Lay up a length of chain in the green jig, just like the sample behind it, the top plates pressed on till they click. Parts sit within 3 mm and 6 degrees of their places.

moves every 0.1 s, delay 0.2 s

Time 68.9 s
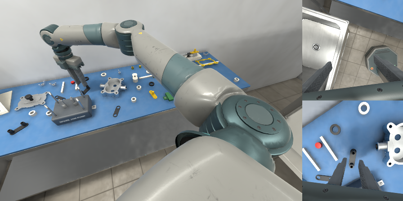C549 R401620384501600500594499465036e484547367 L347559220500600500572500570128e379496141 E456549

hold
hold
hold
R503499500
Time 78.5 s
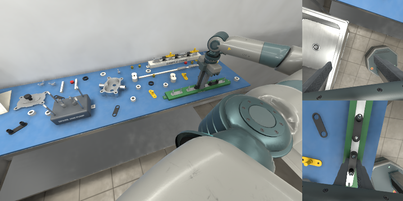C549 R575627387500600500532500405021e635555328 L346557220500600500572500570128e378496142 E456549

hold
R501499499500500500515
hold
hold
R500497499
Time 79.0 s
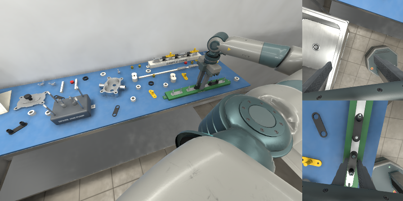C549 R575627387500600500532500405036e635555328 L346557220500600500572500570128e378496142 E456549

R500494499
R500486499
R500477499e500503500
R500468499e499503501
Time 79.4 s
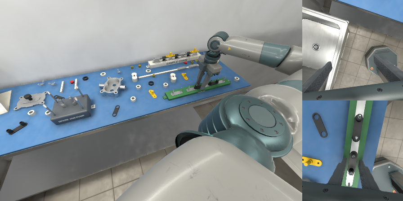C549 R575624387500600500532500405036e635555328 L346557220500600500572500570128e378496142 E456549

R500462499e499502502
R501464499e498500504
R500470499
R500479499
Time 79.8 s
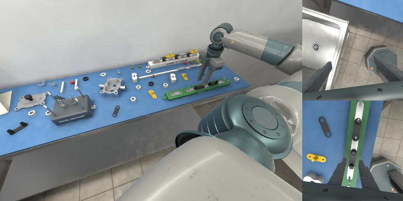C549 R575615387500600500532500405036e635556328 L346558220500600500571500570128e378496142 E456549

R500486499
hold
hold
hold
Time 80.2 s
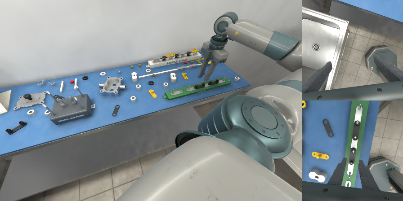C549 R575608387500600500532500405036e634555329 L346557220500600500572500570128e378496142 E456549

hold
B503502500
B513507499
B528514498
B540520497
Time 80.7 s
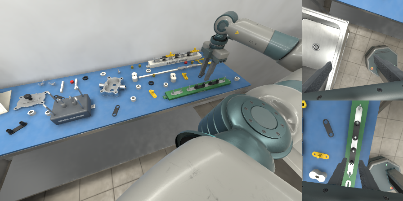C549 R574608388500600500532500405036e633555329 L346556221499600500572500570128e377496142 E456549

B545522496
B542521496
B532516497
B516508499
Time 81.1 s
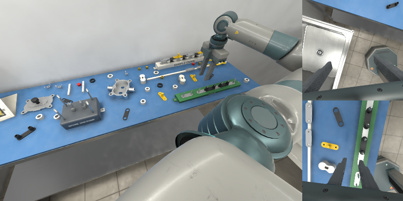C549 R575608387501600500532500405036e636555328 L346558220501600500571500570128e379496141 E456549

hold
hold
hold
hold
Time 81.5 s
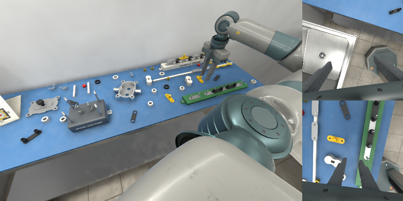C549 R575608387500600500532500405036e633555328 L347556220500600500572500570128e377496141 E456549

hold
hold
hold
hold
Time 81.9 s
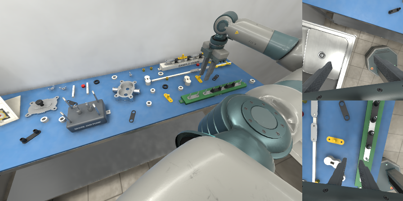C549 R575608387501600500532500405036e635555329 L346557220500600500572500570128e378495142 E456549

hold
hold
hold
hold
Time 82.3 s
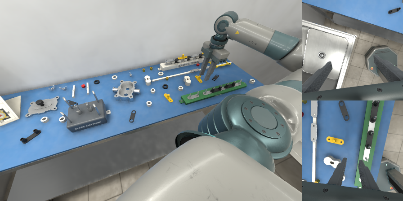C549 R575608387500600500532500405036e634555329 L346557220500600500572500570128e378496142 E456549

R497499498
R492498495500499500500
R479496491500498500500
R465494486500497500500
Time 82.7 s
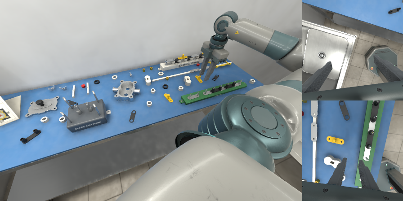C549 R573608387500600500532500405036e634555329 L346557220500600500572500570128e378496142 E456549

R447492480500496500500
R434491474500495500500
R425490471500494500500
R421489469500493501500
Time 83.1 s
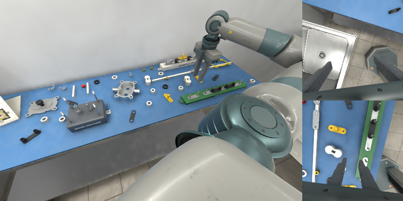C549 R556606381501600500537500407036e629553337 L346557220500600500572500570128e378496142 E456549

R420488469500493501500
R419488468499493501500
R419488468499494501500e433486558
R418489468499494501500e425483555
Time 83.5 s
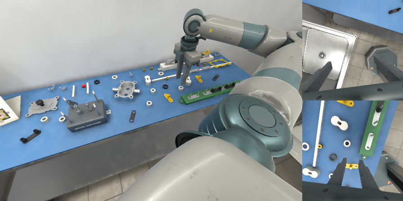C549 R529602371501600501544500410036e614549355 L346557220500600500572500570128e378496142 E456549

R419489469500493501500e419481551
R419489469500493500500e413481545 Le500502501
R419488468500493501500e409481539
R419489468499494501500e406482531
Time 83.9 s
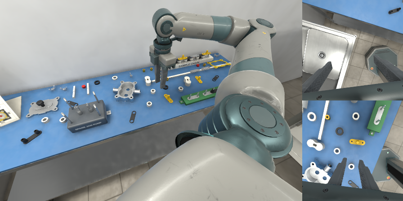C549 R505600362501600500550500413036e588545373 L346558220500600500571500570128e378496141 E456549

R420488469499493501500e405482523
R420489469500493501500e404483516
R420488469500493501500e404484508
R419489468500494501500e406486501
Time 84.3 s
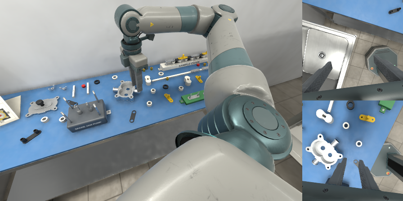C549 R475595350501600500557500418036e556537382 L347557220500600500572500570128e379496141 E456549

R420490469500494501500e408488494
R420490469500493501500e410490488
R420492470500493501500e413492483
R419495469500493501500e416495477
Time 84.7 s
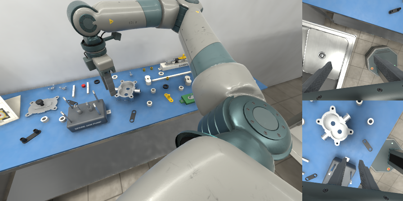C549 R451592341501600500562499422036e525532381 L347557220500600500572500570128e379496141 E456549

R419498470500493501500e419498472
R419500470500493501500e422500467
R420501471500493502500
R421506471500494502500
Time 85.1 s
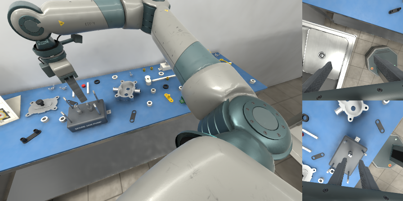C549 R420591330502600500569499428036e497530372 L347557220500600500572500570128e379496141 E456549

R424517472500494502500
R428529474500494501500
R431539475501494501500
R433543477501494501500
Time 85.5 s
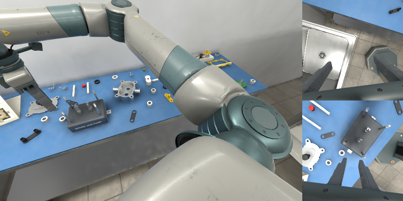C549 R398595321502600499574498432036e474533358 L347557220500600500572500570128e379495141 E456549

R437543478501495502500
R443540480500495502500
R455535485
R467528490501497502500
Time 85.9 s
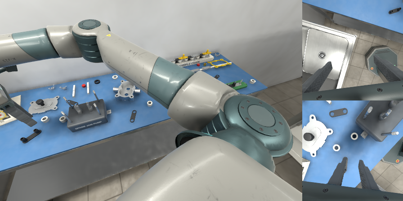C549 R376610313502600500578498437036e456542341 L347557220500600500572500570128e380495141 E456549

R481520496
R492513500
R499507501
hold
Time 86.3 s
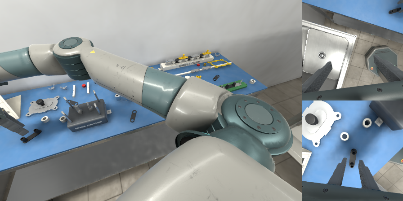C549 R367618310501600500579499439036e449547332 L347557220500600500572500570128e380495142 E456549

hold
hold
hold
hold
R502499501
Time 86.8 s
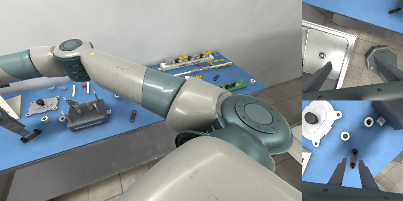C549 R367619310500600500579500439036e449548332 L347557220500600500572500570128e380495141 E456549

R503499501
R503499501
hold
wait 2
R502503499
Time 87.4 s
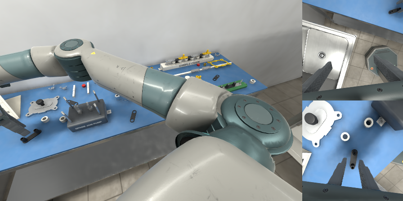C549 R367619311500600500579500439036e450548332 L347557220500600500572500570128e380495141 E456549

R503508498
R503515497
R503520497
R502522498
R502521499
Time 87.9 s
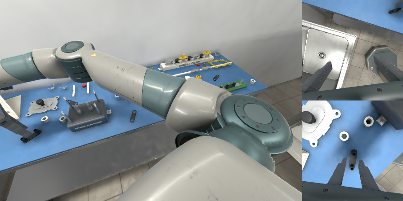C549 R367623310500600501579500439036e450550332 L347557220500600500572500570128e379495141 E456549

R502516500
R502510500
hold
hold
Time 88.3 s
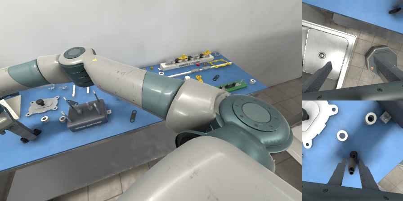C549 R368629310500600500579500439036e450554332 L347557220500600500572500570128e380495141 E456549

R501500500
hold
hold
hold
R502499499500499500463
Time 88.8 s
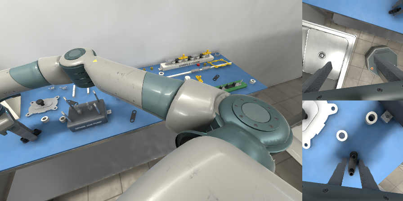C549 R367630310500600500579500439036e450555332 L347557220500600500572500570128e380495141 E456549

hold
hold
hold
hold
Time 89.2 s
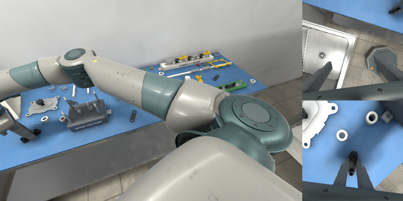C549 R368630309500600500580500440021e449555332 L347557220500600500572500570128e380495141 E456549

hold
R502497500
R502493500
R502484501
R504471501
R513459504500501500500
R529450509500503500500
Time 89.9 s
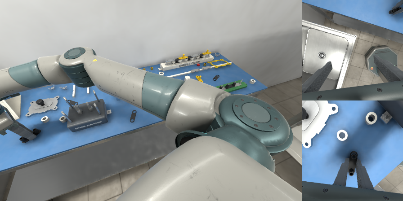C549 R368626310500600500580500440021e450552333 L347557220500600500572500570128e380495141 E456549

R545447514499504500500
R558446518499505500500
R564446520499505499500
R567447521499505499500
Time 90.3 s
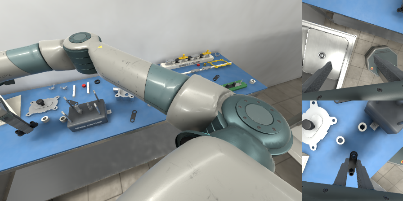C549 R377612313499600501578501437021e459542345 L347557220500600500572500570128e380495142 E456549

R569452521499506498500
R572461522500506499500
R576473523500506499500
R580486525500506499500e565490539
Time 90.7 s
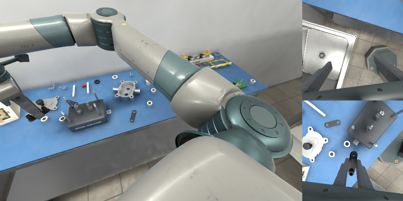C549 R401594320499600500573501432021e477532360 L347557220500600500572500570128e379496141 E456549

R583494526499507498500e569495537
R584498526499507498500
R585499525499507498500
R584501525500507499500
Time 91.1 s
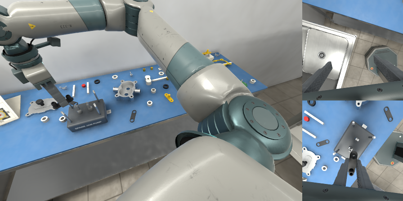C549 R424590328499600500569501427021e500529373 L347556220500600500572500570128e379495141 E456549

R584504525500507499500
R584507525500507499500e584509517
R584510525500507499500e588512511
R584512525499507499500e591514505
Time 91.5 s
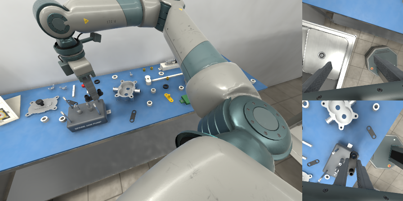C549 R454591337499600500562501422021e527532381 L347557220500600500572500570128e379496141 E456549

R583514525499507499500e593517499
R583514525499507499500e595518491
R583514524500506499500
R583514524500506499500
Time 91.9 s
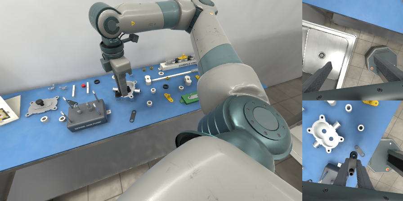C549 R481596346499600500556500417021e558537382 L347558220500600500572500570128e378496141 E456549

R583513523500507499500
R583513523500507499500
R582513523501507499500
R582512523501507499500
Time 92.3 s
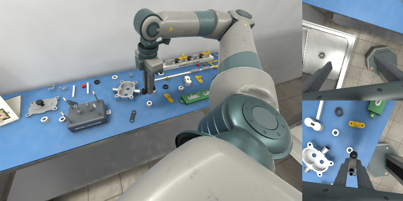C549 R505600353500600499550500413021e591544371 L347557220500600500572500570128e378496141 E456549

R582512522501507499500
R582512521500507499500
R582513520500506499500e562518429
R582513519500506499500
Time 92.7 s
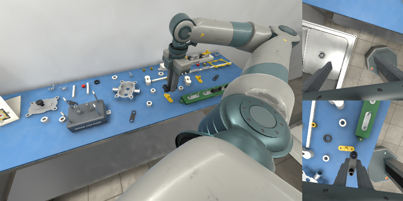C549 R535605362500600500542500409021e619550350 L346557220500600500572500570128e378496141 E456549

R579512518501506499500
R574511516501506499500
R562512513501505499500e525509452
R546513510501504499500e516508466
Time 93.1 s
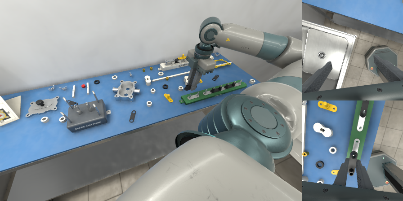C549 R558609367500600499536500407021e635555327 L346557220500600500572500570128e378496142 E456549

R528514506
R514512503
R505508501
hold
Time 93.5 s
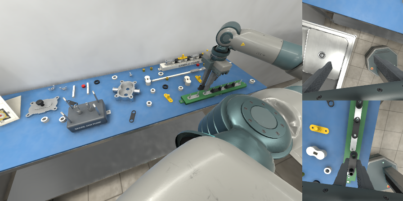C549 R574614371500600500532500405021e639557318 L346557220500600500572500570128e378496142 E456549

hold
hold
hold
hold
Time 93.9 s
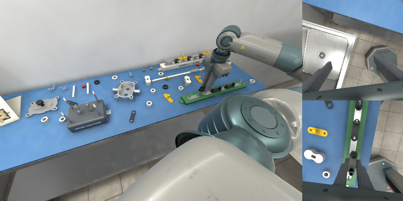C549 R574615371501600500532500405021e639557318 L346557220500600500572500570128e378496142 E456549

R500500498
R499500498
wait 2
R500499499
hold
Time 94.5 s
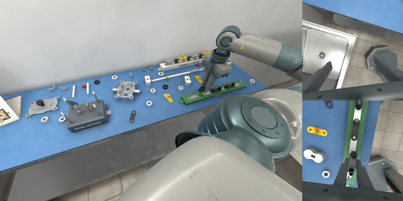C549 R574615371501600500532500405021e639557318 L346557220500600500572500570128e378496142 E456549

hold
R500499500
R499500502
R499502503
R499504502
R500505501
R500505500
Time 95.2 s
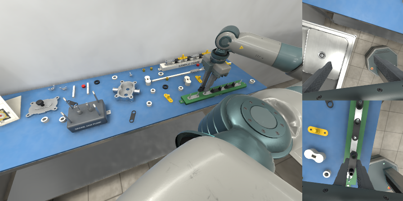C549 R573616371501600500532500405021e639557319 L346557220500600500572500570128e378496142 E456549

R501506499
R501506499
R501506499
R500506499
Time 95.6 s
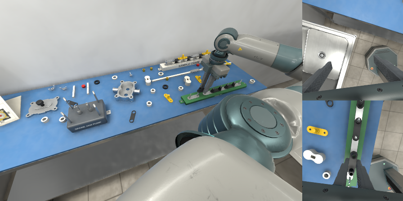C549 R573618372501600500532500405021e639557319 L346557220500600500572500570128e378496142 E456549

R500506499
R500506499
R501506499
R501506499
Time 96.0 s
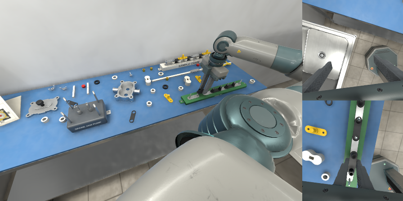C549 R573620372501600500532500405021e639557319 L346557220500600500572500570128e378496142 E456549

R501506499
R500506500
R500506499
R500506499e500504500
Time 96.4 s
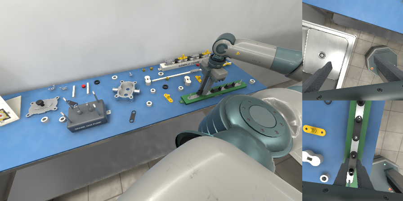C549 R573623372501600500532500405021e639556318 L346557220500600500572500570128e378496142 E456549

R500506499
R500506499
R501505499
R501504499
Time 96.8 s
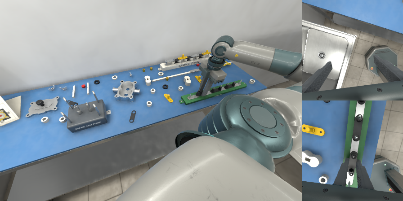C549 R573625372501600500532500405021e639557318 L346557220500600500572500570128e378496142 E456549

R501503499
hold
hold
hold
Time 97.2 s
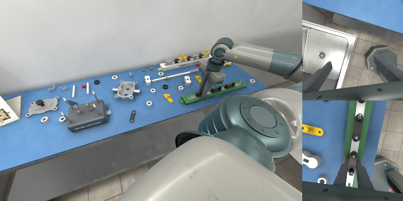C549 R573627372501600500532500405021e639557318 L346557220500600500572500570128e378496142 E456549

R500499499500500500521
hold
hold
hold
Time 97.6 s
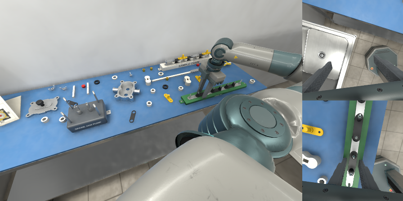C549 R573627372501600500532500405042e639557318 L346557220500600500572500570128e378496142 E456549

hold
R500496500
R500491500
R500478499
R498467498
R485460496e494499514
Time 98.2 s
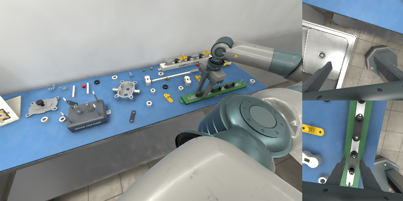C549 R573624372501600500532500405042e639557319 L346557220500600500572500570128e378496142 E456549

R468461493e487498528
R447469489e478495545
R432477486e468490558
R424484483e459488566
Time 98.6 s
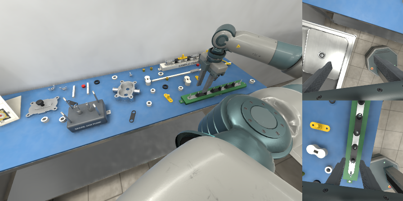C549 R561611370501600501532500405042e635556326 L346557220500600500572500570128e377496142 E456549

R421485483
R420485482
R420485481
R419485482
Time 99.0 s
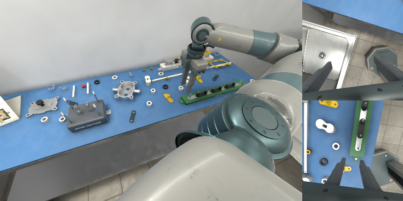C549 R539606365501600501532500405042e620551348 L346557220500600500572500570128e378496142 E456549

R419486481
R419486482
R420486482e413481545
R420486482e411480537
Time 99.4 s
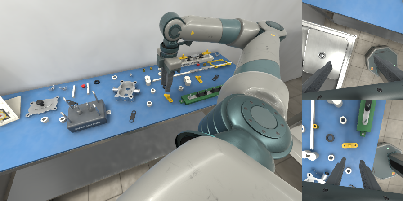C549 R508601358501600500532500405042e594545369 L346557220500600500572500570128e378496141 E456549

R420486482e410480529
R420485482e409481522
R420485482e410483515
R420485482e412484509
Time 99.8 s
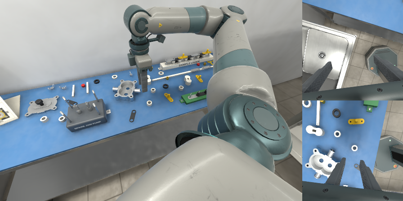C549 R485596354501600500532500405042e564537381 L346556220500600500572500570128e379495141 E456549

R420487483e414486502
R420487483e416487496
R421489483e418490491
R420491483e420492486
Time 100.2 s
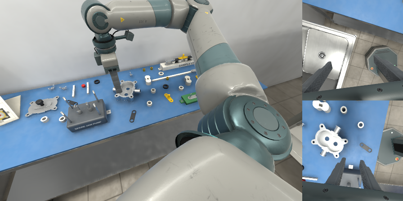C549 R458592348502600500532499405042e534532382 L347556220500600500572500570128e379495141 E456549

R420495483e422495482
R420499484e424498477
R420500484e426499472
R420500484
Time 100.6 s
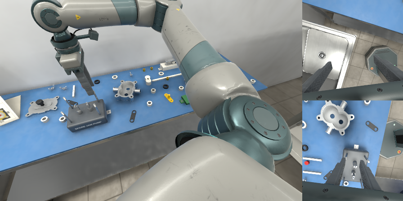C549 R431590342502600500532499405042e507530376 L347557220500600500572500570128e379496141 E456549

R420501485
R423508485
R428519487
R434534488
